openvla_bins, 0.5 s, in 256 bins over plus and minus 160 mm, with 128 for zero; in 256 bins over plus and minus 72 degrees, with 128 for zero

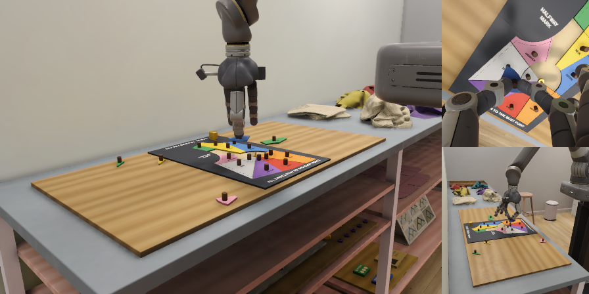R 47 -48 947, 3 95 30, 14 -30 94, 6, tips 0 -16 175, 30 98 176, 0 12 178, -30 98 175. Base. Camera 315, -3 -96 -26

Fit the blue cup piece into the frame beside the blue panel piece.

166 128 205 130 176 141 0 128 128 128 128 128 128 128 128 128 128 128 128 128 128 128
